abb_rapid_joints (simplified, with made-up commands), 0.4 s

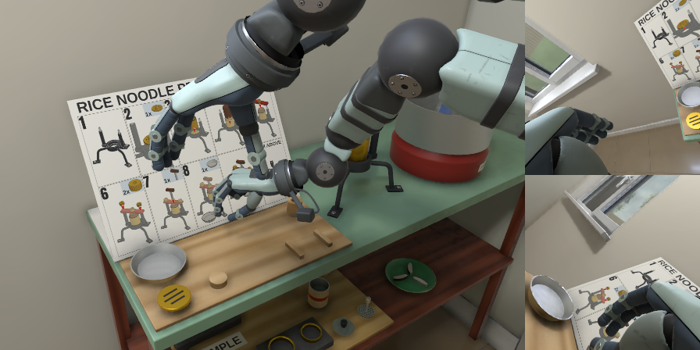R joints 107 2 -35 87 -51 46 -15, 637 -302 92, 48 11 -87, 85 16 50, 11, tips 13 28 104, 20 52 105, 5 52 105, -8 34 55. L joints 146 -8 56 78 57 -25 -2, 538 -46 355, 0 0 -100, -100 0 0, 81, tips 13 10 103, 18 -89 104, 3 -89 105, -11 -90 102. Torso joints 719. Base. Camera 368 321 582, 26 -81 -52, -95 -32 2
T_ROB_R: MoveAbsJ [106.8,2.0,-35.2,86.9,-50.9,46.1,-15.0], v10, fine, tool0;
T_ROB_R: g_MoveTo 11.4;
T_ROB_R: Set_thumb [13.1,27.9,103.6];
T_ROB_R: Set_index [19.7,51.9,104.9];
T_ROB_R: Set_middle [4.9,52.0,104.9];
T_ROB_R: Set_ring [-8.2,33.7,55.3];
T_ROB_L: MoveAbsJ [145.7,-7.7,55.7,78.4,56.9,-25.1,-2.2], v10, fine, tool0;
T_ROB_L: g_MoveTo 80.6;
T_ROB_L: Set_thumb [12.6,10.3,103.3];
T_ROB_L: Set_index [17.8,-89.0,104.3];
T_ROB_L: Set_middle [3.4,-89.5,105.3];
T_ROB_L: Set_ring [-10.6,-90.1,102.1];
Set_torso [719.5];
Set_base [0.0,0.0,0.0];

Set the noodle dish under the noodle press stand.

T_ROB_R: MoveAbsJ [100.8,-0.5,-28.5,79.2,-43.9,48.7,-13.7], v200, fine, tool0;
T_ROB_R: g_MoveTo 15.6;
T_ROB_R: Set_thumb [13.0,25.2,104.2];
T_ROB_R: Set_index [19.8,53.5,105.2];
T_ROB_R: Set_middle [4.8,53.6,105.4];
T_ROB_R: Set_ring [-8.2,33.8,55.9];
T_ROB_L: MoveAbsJ [145.7,-7.8,55.7,78.4,57.0,-25.1,-2.1], v10, fine, tool0;
Set_base [0.1,-0.2,0.0];
